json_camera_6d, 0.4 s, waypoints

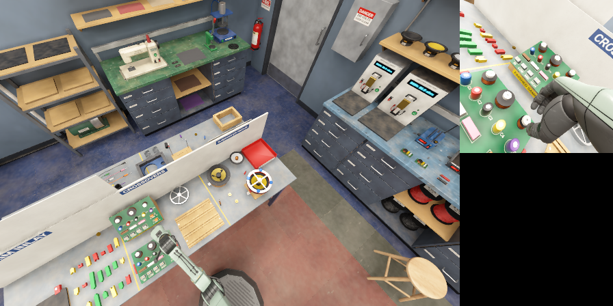R -446 552 1177, -4 51 86, -79 -54 28, 30, tips 19 31 149, 30 81 150, 8 81 150, -13 48 80. Base. Camera 2249, 2 -52 -85
{"arm": {"position": [-0.446, 0.552, 1.177], "rotation": [-0.612, 0.668, -0.423, -0.790, -0.545, 0.282], "gripper": 0.030, "thumb": [0.019, 0.031, 0.149], "index": [0.030, 0.081, 0.150], "middle": [0.008, 0.081, 0.150], "ring": [-0.013, 0.048, 0.080]}, "base": [0.000, 0.000, 0.000]}

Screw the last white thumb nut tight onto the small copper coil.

{"arm": {"position": [-0.399, 0.540, 1.109], "rotation": [-0.612, 0.666, -0.426, -0.782, -0.590, 0.201], "gripper": 0.044, "thumb": [0.019, 0.024, 0.149], "index": [0.030, 0.088, 0.150], "middle": [0.008, 0.088, 0.150], "ring": [-0.013, 0.048, 0.080]}, "base": [0.000, 0.000, 0.000]}
